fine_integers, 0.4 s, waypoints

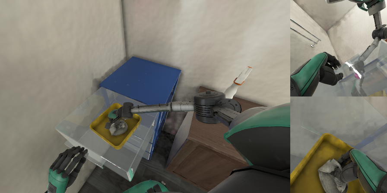R 505 -48 28, -7 4 -100, 90 43 -5, 12, tips 15 32 125, 21 58 126, 4 58 126, -13 55 123, -30 56 110. L 334 93 180, 62 -77 -13, -9 10 -99, 16, tips 15 -37 124, 21 -68 125, 4 -69 125, -13 -69 122, -28 -67 109. Base. Head -25 41. Camera 119 -36 656, 61 -32 -72, -42 -91 4
50535,-4771,2843,-16322,-25873,37,1169,1536,3158,12463,2110,5825,12600,358,5830,12598,-1340,5517,12256,-2974,5624,11013,33356,9323,17995,-6987,19623,-17192,1646,1452,-3709,12372,2062,-6825,12475,352,-6887,12477,-1265,-6852,12150,-2798,-6656,10919,0,0,0,-4391,7190

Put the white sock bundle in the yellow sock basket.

50511,-4862,2661,-16332,-25872,56,4099,1459,1825,12397,2132,7451,12480,458,7330,12498,-1236,7245,12148,-2780,7437,10960,33332,9361,17918,-7066,19683,-17094,181,1899,-7518,10174,2008,-4653,11736,399,-5788,12153,-1165,-6219,12012,-2656,-6391,10873,43,-33,-2,-4389,7191
